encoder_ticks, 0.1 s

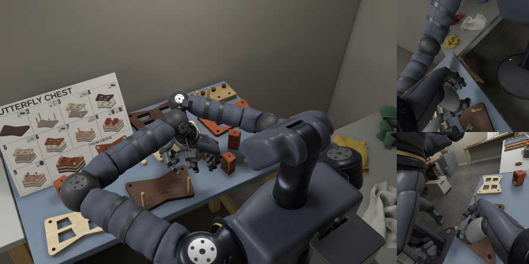R joints 68 12 -62 65 120 -98 -15, 441 23 112, -80 -4 -60, 0 100 -6, 13, tips 15 27 124, 15 67 126, 7 43 73, -10 41 63, -22 40 57. L joints 96 28 -87 112 108 -65 -23, 386 -16 139, 3 12 -99, 25 96 12, 31, tips 15 -24 124, 21 -70 125, 4 -70 125, -12 -71 122, -27 -72 109. Torso joints 672. Base. Camera -297 500 1147, 57 -42 -71, -58 -81 1
2823,2189,1338,2788,3419,933,1878,13,15,27,124,15,67,126,7,43,73,-10,41,63,-22,40,57,3140,2368,1056,3320,3279,1306,1786,31,15,-24,124,21,-70,125,4,-70,125,-12,-71,122,-27,-72,109,672,0,0,2048

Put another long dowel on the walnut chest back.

2829,2183,1340,2772,3419,926,1872,12,15,28,124,15,66,126,7,44,74,-10,41,65,-22,40,58,3142,2365,1057,3324,3279,1307,1793,30,15,-24,124,21,-70,125,4,-70,125,-12,-71,122,-27,-72,109,672,0,0,2048
